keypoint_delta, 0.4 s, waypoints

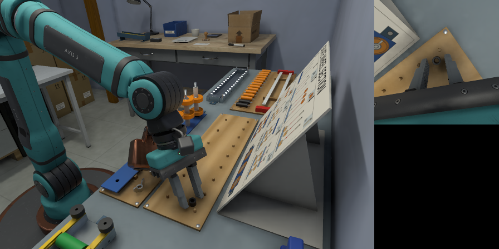R -17 380 360, 24 93 -30, -78 0 -62, 31. Camera 397, -3 49 87, 100 6 0

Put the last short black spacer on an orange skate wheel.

R500501499484500489517499515
